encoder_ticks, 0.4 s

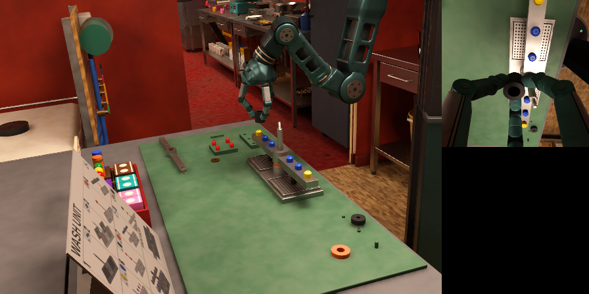R joints -31 7 134 -20 -103 -161, 387 141 1083, 3 0 -100, -100 -2 -3, 22, tips 0 -20 152, 16 9 152, -18 10 151. Torso joints 829. Base. Camera 184 1394 1487, 24 -90 -37, -97 -22 -9
1692,2131,3572,1821,876,211,22,0,-20,152,16,9,152,-18,10,151,829,0,0,2048

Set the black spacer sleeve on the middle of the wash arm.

1579,2099,3663,1803,810,197,8,0,-5,145,-3,-3,140,-1,-2,141,829,0,0,2048
